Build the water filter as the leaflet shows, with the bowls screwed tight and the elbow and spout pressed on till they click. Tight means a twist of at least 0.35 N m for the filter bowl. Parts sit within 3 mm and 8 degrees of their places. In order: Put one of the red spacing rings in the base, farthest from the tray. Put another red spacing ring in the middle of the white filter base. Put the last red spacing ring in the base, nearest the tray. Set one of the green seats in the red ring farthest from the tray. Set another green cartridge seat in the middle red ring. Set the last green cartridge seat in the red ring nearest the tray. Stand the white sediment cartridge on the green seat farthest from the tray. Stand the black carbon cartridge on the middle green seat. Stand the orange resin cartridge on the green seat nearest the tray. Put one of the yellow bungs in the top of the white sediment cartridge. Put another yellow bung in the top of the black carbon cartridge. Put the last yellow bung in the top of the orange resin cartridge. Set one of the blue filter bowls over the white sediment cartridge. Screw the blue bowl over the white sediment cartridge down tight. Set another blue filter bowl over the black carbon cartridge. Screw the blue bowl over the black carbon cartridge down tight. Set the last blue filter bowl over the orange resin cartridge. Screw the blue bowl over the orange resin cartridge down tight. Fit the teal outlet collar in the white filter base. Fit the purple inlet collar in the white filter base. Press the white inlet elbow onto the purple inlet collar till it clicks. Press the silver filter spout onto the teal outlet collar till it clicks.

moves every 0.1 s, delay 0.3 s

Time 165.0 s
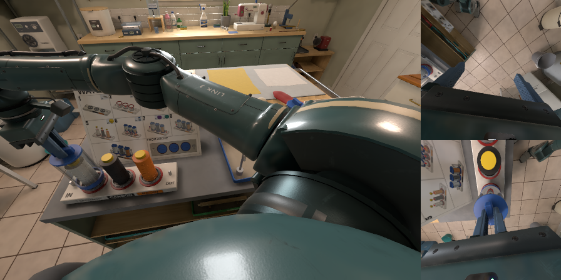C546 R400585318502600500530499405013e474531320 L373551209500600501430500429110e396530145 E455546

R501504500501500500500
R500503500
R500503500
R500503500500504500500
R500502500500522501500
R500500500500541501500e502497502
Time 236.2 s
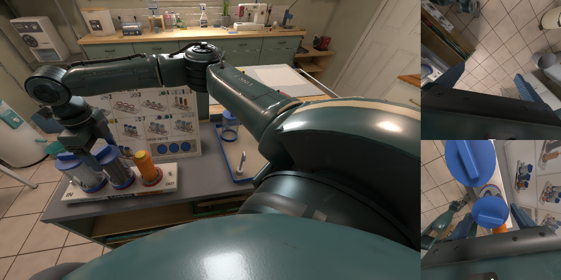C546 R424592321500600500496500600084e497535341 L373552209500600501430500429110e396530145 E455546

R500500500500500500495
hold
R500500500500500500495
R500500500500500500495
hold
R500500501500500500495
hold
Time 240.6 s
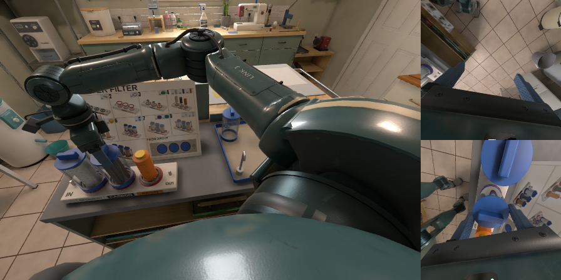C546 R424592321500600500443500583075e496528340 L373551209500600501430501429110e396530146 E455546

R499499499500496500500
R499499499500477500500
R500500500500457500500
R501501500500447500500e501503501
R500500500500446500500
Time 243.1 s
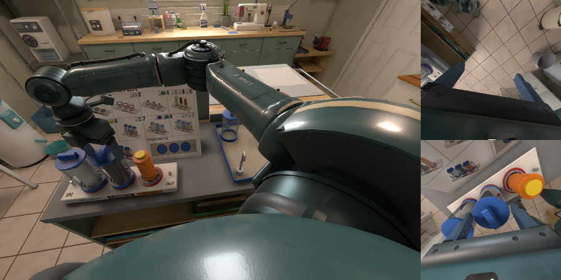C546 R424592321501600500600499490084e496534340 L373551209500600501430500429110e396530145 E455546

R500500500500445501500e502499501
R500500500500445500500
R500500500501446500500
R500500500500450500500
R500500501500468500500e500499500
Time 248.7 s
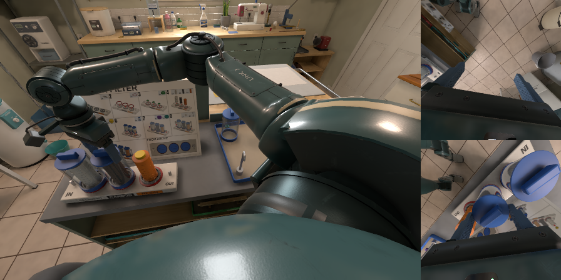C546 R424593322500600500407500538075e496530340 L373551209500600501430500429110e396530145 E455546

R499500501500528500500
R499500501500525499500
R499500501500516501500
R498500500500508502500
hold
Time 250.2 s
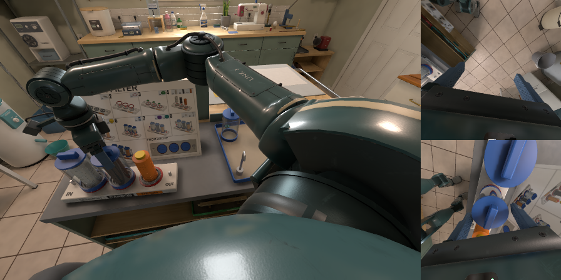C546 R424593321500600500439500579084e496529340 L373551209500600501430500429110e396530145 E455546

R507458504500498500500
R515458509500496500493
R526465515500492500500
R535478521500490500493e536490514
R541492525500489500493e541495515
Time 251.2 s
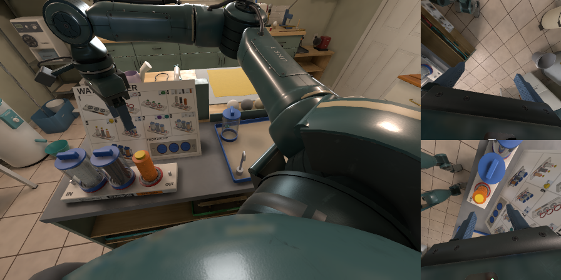C546 R444569334500600501425499566067e518519347 L373551209500600501430501429110e396530145 E455546

R543510526500488499493e543508501
R542510526500488500493e543508498
R542510527500488500493e541511496
R543511527500488500493e538512494
R542511526500488500493e539509491
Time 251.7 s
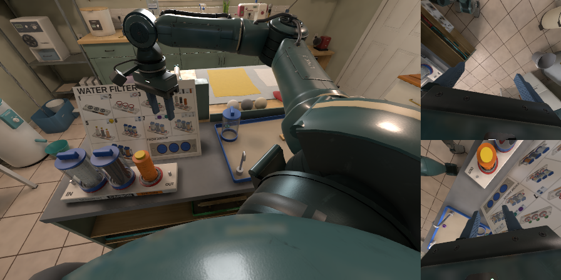C546 R467574349500600500412500548049e542525351 L373551209500600501430501429110e396530145 E455546

R543510526500488500493
R542510526500488500495
R542510527501488500500
R542511527501488499500
R543511526500488499500
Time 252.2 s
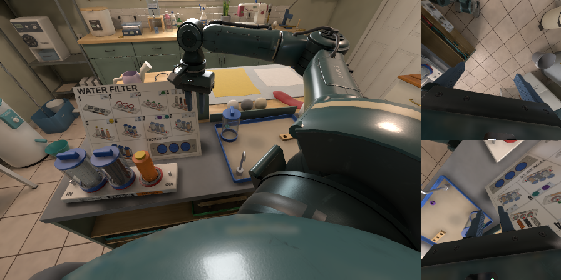C546 R490580363499600500404500527032e564531347 L373551209500600501430501429110e396530145 E455546

R543510527500488500500
R538509524501489500500
R530507519501492500500
R519505512500495500500
R509502505
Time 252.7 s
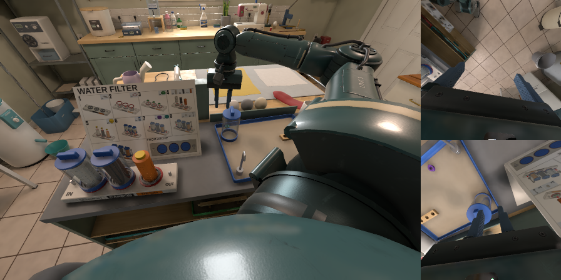C546 R515586379500600499400500502030e580536339 L373551209500600501430501429110e396530145 E455546

hold
hold
hold
hold
R499506499500503499500
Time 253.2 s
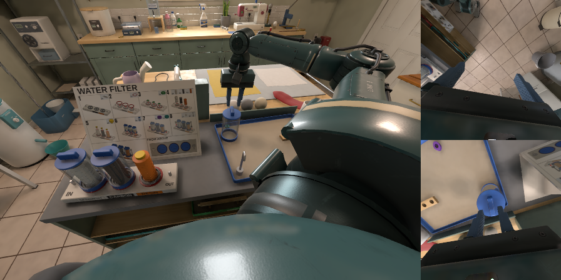C546 R522587383500600499400500496030e582536338 L373551209500600501430501429110e396530145 E455546

R499512499501506498500
R499517499
R500519500
R500514500
R500507500
hold
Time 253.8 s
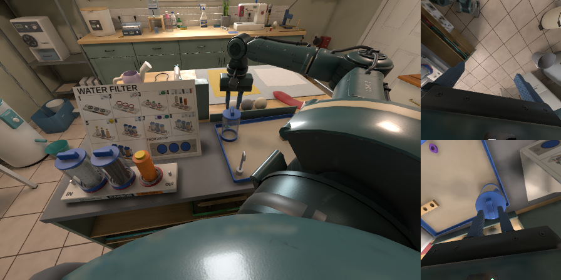C546 R522592383501600500400501501030e582537338 L373551209500600501430500429110e396530145 E455546

hold
R500500500500500500470
hold
hold
hold
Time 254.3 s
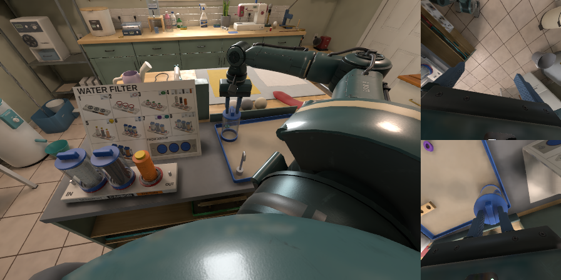C546 R522596383501600500400501501030e582537338 L373551209500600501430500429110e396530145 E455546

hold
hold
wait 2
R500487500
R499474498
R495463493500496500500
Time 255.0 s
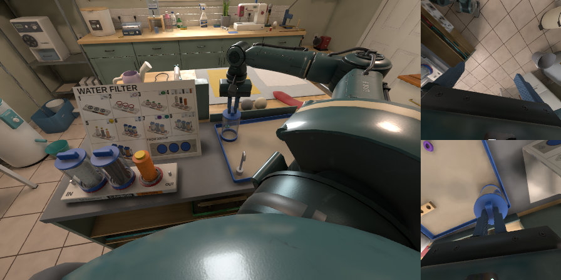C546 R522596383501600500400501501013e582537338 L373551209500600501430500429110e396530145 E455546

R492460487500491500500
R487468480500486500500
R483480475500483500500
R481486474500483500500e495493503 Le501500500
R480487475500482500500
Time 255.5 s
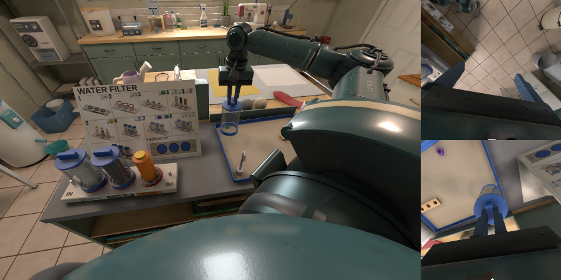C546 R519580379501600501400501492013e581536338 L373551209500600501430500429110e396530145 E455546

R479487475500482500500
R479488475499482500500
R478487476500482500500
R478488476500482500500
R477488476500482500500
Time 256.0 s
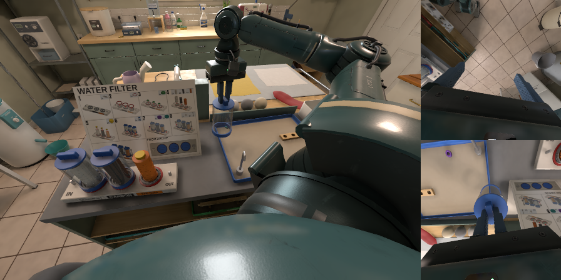C546 R509573365501600501408502460013e577532341 L373551209500600501430500429110e396530145 E455546

R477488477499482501500
R476487478500482501500
R475487479500482500500
R475487480500482500500
R474487481500482500500e476488507
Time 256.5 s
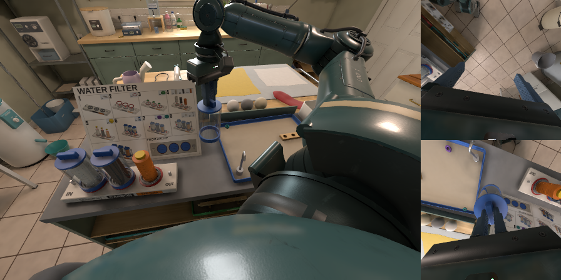C546 R498567354501600501425501434013e570529344 L373551209500600501430500429110e396530145 E455546

R474488481500482500500e474487506
R474488482500482500500e473487505
R473488482500482501500
R472487483500482501500
R472487484500482500500
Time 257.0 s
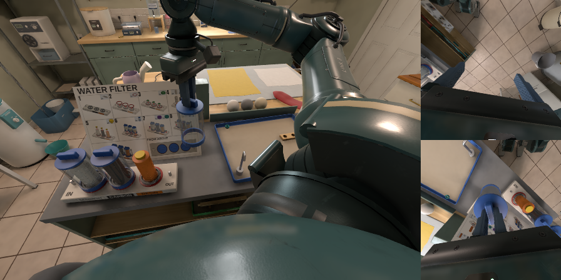C546 R484560343500600501452501412013e557524348 L373551209500600501430500429110e396530145 E455546

R471487485500482500500
R471488485500482500500
R471488486500482501500
R471488487500482501500e470489495
R470488488500482500500
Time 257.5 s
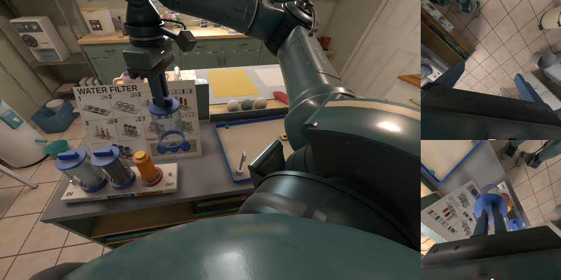C546 R469554334500600500484500401013e540518350 L373551209500600501430500429110e396530145 E455546

R470492488500483500500
R471499489500483501500
R480511493500488501500
R490519497500494500500
R497515500
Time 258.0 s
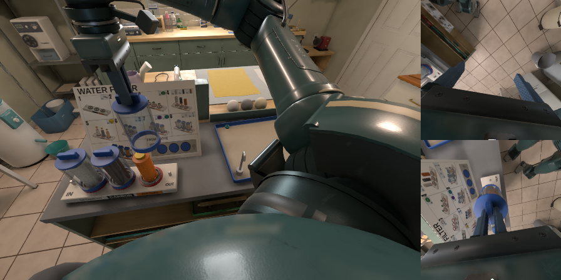C546 R453548326500600500518500402013e522514347 L373551209500600501430500429110e396530145 E455546

R499505500
hold
hold
R500509501
R500520502500500499500
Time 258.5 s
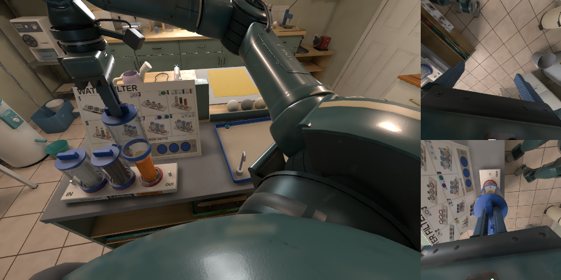C546 R447554324500600500530500405013e517517346 L373551209500600501430500429110e396530145 E455546

R500534502e500512503
R499546501e501517504
R500551501
R500548501
R500535500
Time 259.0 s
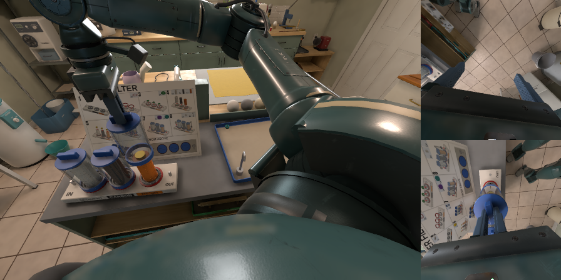C546 R447565325501600500530500405013e518522348 L373551209500600501430501429110e396530145 E455546

R500521499
R500509499
hold
hold
hold
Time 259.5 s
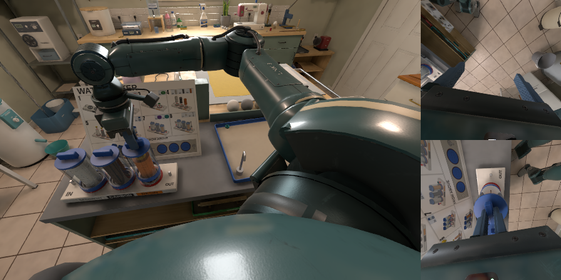C546 R447584325501600499530499405013e518530349 L373551209500600501430500429110e396530145 E455546

R500500499
R501501498
R501503499501500500500
R500504500
R500503500
R500503500500504500500
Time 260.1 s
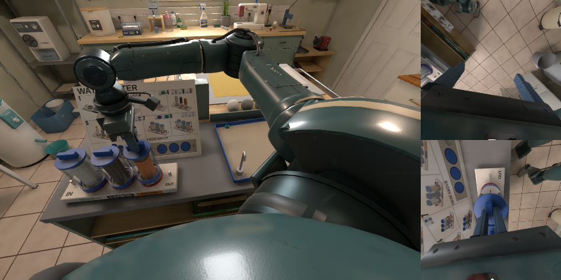C546 R447585324501600500530500405013e518530349 L373551209500600501430500429110e396530145 E455546

R500502500499522500500
R500501501499542500500e501497500
R500501501499551500500
R500501501499553500500
R500501501499554500500e501498500
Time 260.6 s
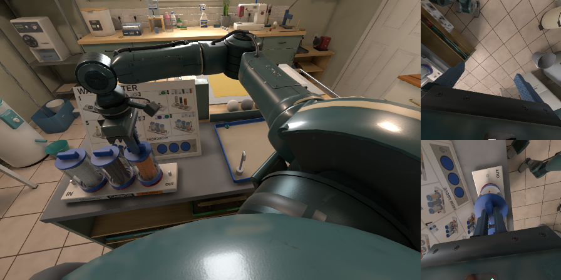C546 R447587324501600500498500400013e518531349 L373551209500600501430501429110e396530145 E455546

R500501501499554500500
R500501501499553500500
R500501500499553500500e501498500
R500500500499553500500
R500500500499553500500
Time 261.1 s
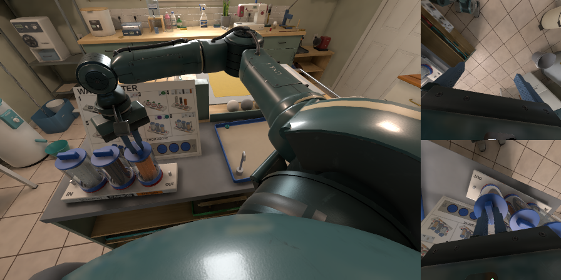C546 R447587324501600500421501438013e518530349 L373551209500600501430501429110e396530145 E455546

R499500500499553500500e502496500
R499500500499553500500
R499500500499553500500
R499500500499549500500
R499498500499531500500
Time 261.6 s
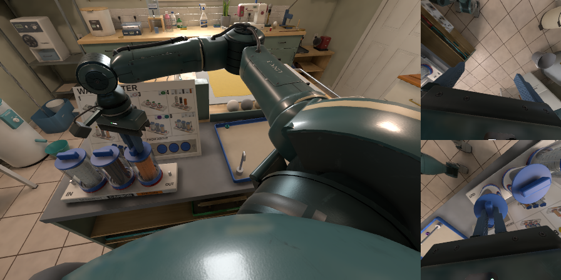C546 R447587324501600500405500532013e518528349 L373551209500600501430500429110e396530145 E455546

R499495500
R499495500499502501500
hold
hold
R499495500499500501540
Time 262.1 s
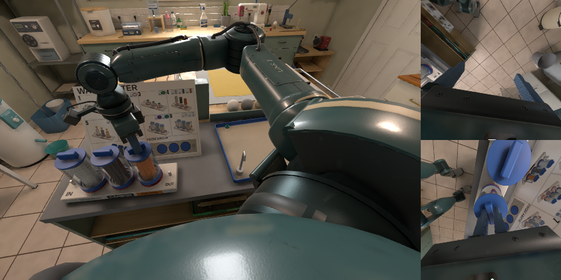C546 R447587324501600500438500579013e518527349 L373551209500600501430500429110e396530145 E455546

R499495500499500501540
R499496500500500501540
R500501500500500500540
R500501500500500500540
R501501500499500500540
R501500500500500500534
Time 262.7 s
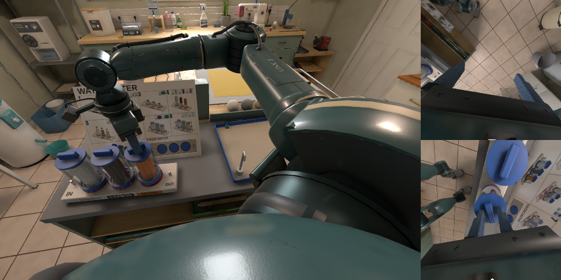C546 R447585324500600500438500579032e518527349 L373551209500600501430500429110e396530145 E455546

R500500500
hold
hold
R500502500
R501510500e500500500
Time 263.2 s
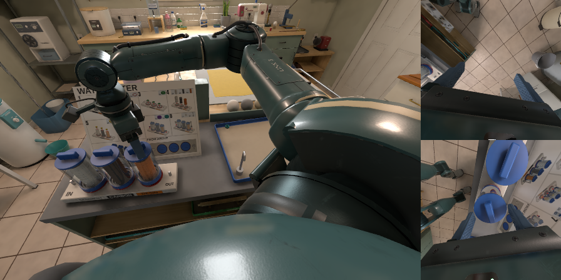C546 R447586324500600500439500579077e518527349 L373551209500600501430500429110e396530145 E455546

R501516500500496499500
R500512500500478499500
R500505500500460500500
R500500500500451500500
R500499500500449500500e500500500
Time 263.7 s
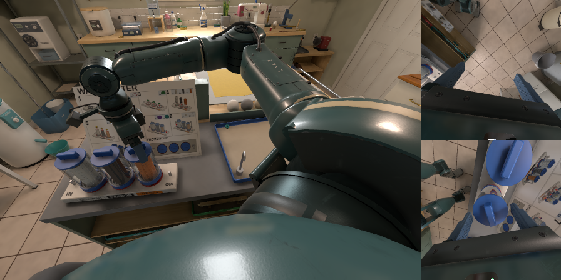C546 R447590324501600500433500575084e518528349 L373551209500600501430500429110e396530145 E455546

R500500500500449500500
R500500500500449500500
R500500500500449500500
R500500500500449500500e500500500
R500500500500448500500
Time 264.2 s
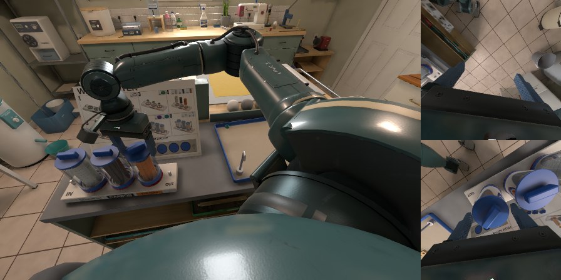C546 R447590324501600500400501502084e518529349 L373551209500600501430501429110e396530145 E455546

R500500500500449500500
R500500500500449500500e500500500
R500500500500449500500
R500500500500449500500
R500500500500449500500
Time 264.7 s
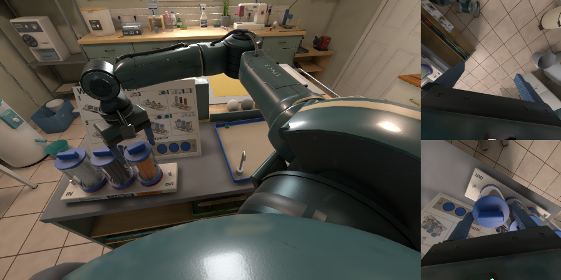C546 R447590324501600500449501414084e518531349 L373551209500600501430500429110e396530145 E455546

R500500500500449500500e500500500
R500500500500449500500
R500500500500449500500
R500500500500450500500
R500500500500449500500e500500500
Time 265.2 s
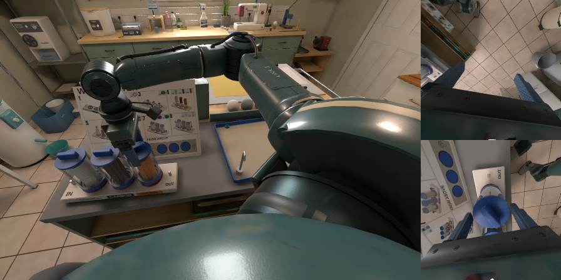C546 R447590324501600500532500405084e518532349 L373551209500600501430500429110e396530145 E455546

R500500500500449501500
R500500500500449501500
R500500500500449500500e500500500
R500500500500448500500
R500500500500449500500
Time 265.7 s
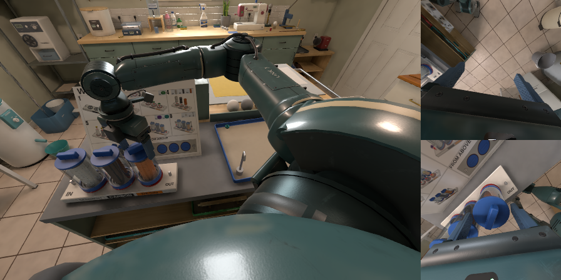C546 R447590324500600500596500472084e518533350 L373551209500600501430501429110e396530145 E455546

R500500500500450500500e500500500
R500500500500449500500
R500500500500449500500
R500500500500449501500e500501500
R500500500500449501500
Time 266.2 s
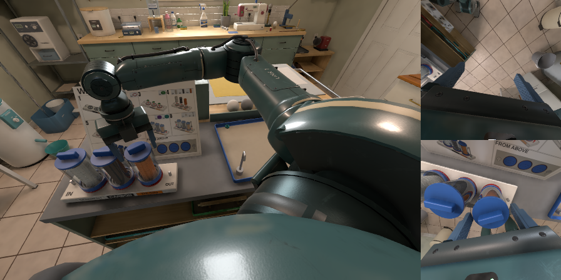C546 R447590324501600500578500562084e518533350 L373551209500600501430500429110e396530145 E455546

R500500500500452500500
R501500500500470500500
R500500500500489500500
hold
hold
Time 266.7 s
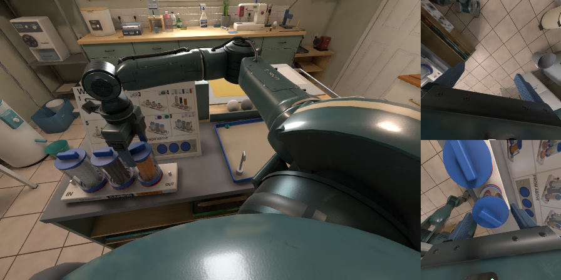C546 R447591324501600500490500600084e518535350 L373551209500600501430500429110e396530145 E455546

R500500500500501500495
hold
R500499500500500500495
hold
R500500501500500500495
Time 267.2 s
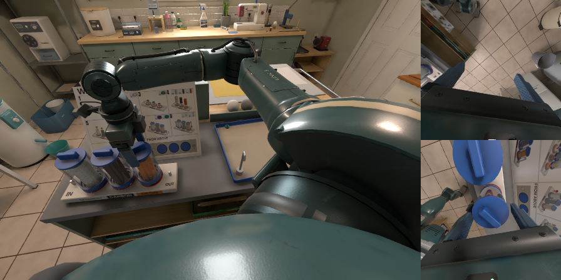C546 R447591324501600500486500599081e518535350 L373551209500600501430500429110e396530145 E455546

hold
R500500501500504500495
R500500501500521500500e501495500
R500500501500540500500
R500500501500550500500
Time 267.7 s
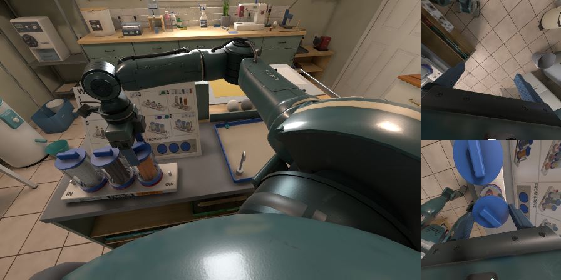C546 R447590324501600500486500599075e518535350 L373551209500600501430501429110e396530145 E455546

R500500501500552500500
R500500501500552500500
R500500501500552500500e501496500
R500500501500552500500
R500500501500552499500
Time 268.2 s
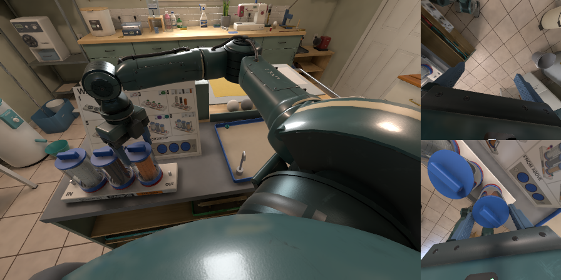C546 R447590324500600500552500586075e518534350 L373551209500600501430501429110e396530145 E455546

R500500501500551499500
R500500501500552499500
R500500501500552499500e500497500
R500500501500552499500
R500500501500552499500
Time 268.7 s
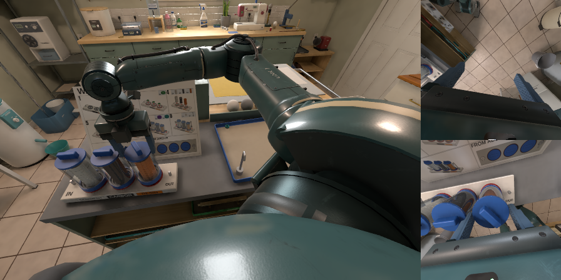C546 R447590324500600500600500506075e518533350 L373551209500600501430500429110e396530145 E455546

R500500501500552499500e500498500
R500500501500552499500
R500500501499551499500
R500500501499551500500e501498500
R500500501499552500500
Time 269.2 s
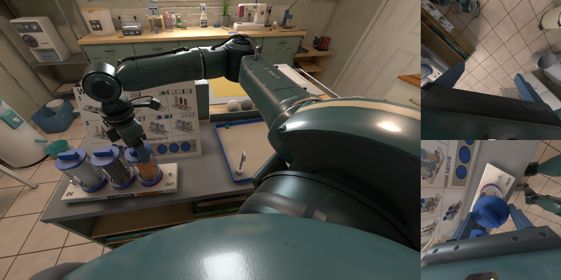C546 R447591324500600501563501422075e518533350 L373552209500600501430501429110e396530145 E455546

R500500501499552500500
R500501501499552500500e501496500
R500501501499552500500
R500501501499551500500
R500501501499552500500
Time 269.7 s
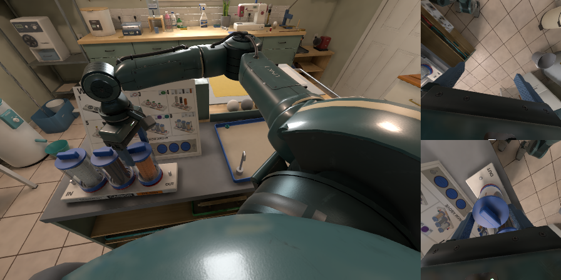C546 R447591324501600501463501407075e518531349 L373551209500600501430501429110e396530145 E455546

R500501501499552500500
R500501501499552501500e502496500
R500501501500552501500
R500501501500552501500
R500501501500552500500
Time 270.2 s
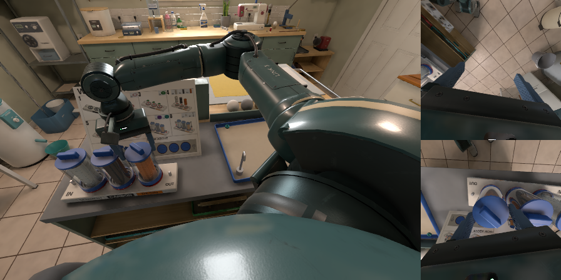C546 R447591324501600500406501467075e518531349 L373551209500600501430500429110e396530145 E455546

R500501501500551500500
R500501501500548500500e501497500
R500500501500530500500
R500500501500511500500
hold
